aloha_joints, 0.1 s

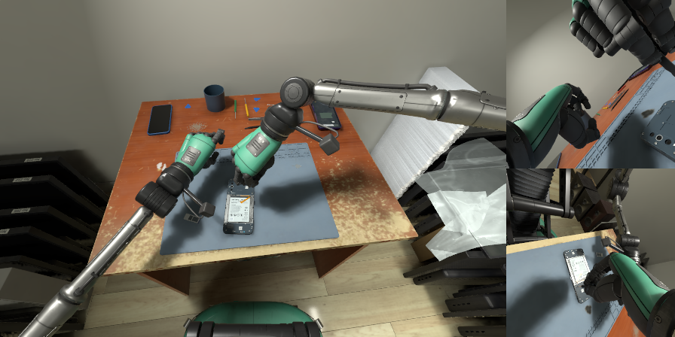R joints 94 34 -98 98 113 -62 -75, 426 -3 841, 14 1 -99, -61 79 -8, 0, tips 12 38 124, 21 48 122, 4 54 123, -9 33 67, -19 34 62. L joints 6 29 -24 111 -5 -9 22, 548 95 824, 73 -26 -63, -52 38 -76, 10, tips 17 -29 107, 18 -65 108, 6 -43 74, -10 -40 66, -21 -40 60. Torso joints 216. Base. Head 0 44. Camera 149 0 1257, 60 0 -80, 0 -100 0
[0.102, 0.513, -0.412, 1.939, -0.084, -0.149, 0.381, 0.11, 0.017, -0.029, 0.107, 0.018, -0.065, 0.108, 0.006, -0.043, 0.074, -0.010, -0.040, 0.066, -0.021, -0.040, 0.060, 1.635, 0.592, -1.705, 1.717, 1.980, -1.075, -1.303, 0.00, 0.012, 0.038, 0.124, 0.021, 0.048, 0.122, 0.004, 0.054, 0.123, -0.009, 0.033, 0.067, -0.019, 0.034, 0.062, 0.216, 0.000, 0.000, 0.000, 0.003, 0.766]

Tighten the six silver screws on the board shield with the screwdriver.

[0.102, 0.513, -0.412, 1.938, -0.084, -0.148, 0.381, 0.11, 0.017, -0.028, 0.107, 0.018, -0.065, 0.108, 0.006, -0.043, 0.074, -0.010, -0.040, 0.065, -0.021, -0.040, 0.060, 1.624, 0.561, -1.685, 1.668, 2.010, -1.153, -1.421, 0.00, 0.011, 0.046, 0.122, 0.020, 0.047, 0.122, 0.005, 0.049, 0.120, -0.009, 0.033, 0.067, -0.018, 0.034, 0.063, 0.216, 0.000, 0.000, 0.000, 0.004, 0.766]
